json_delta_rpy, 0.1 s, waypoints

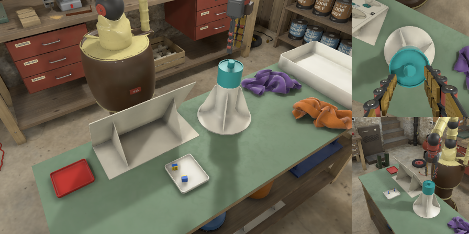R 560 288 1145, -1 0 -100, -47 88 1, 48. Camera 1241 -362 1637, -63 36 -68, 51 86 -2

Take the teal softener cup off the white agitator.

{"arm": {"position": {"x": 0.6, "y": 0.2, "z": -6.8}}}
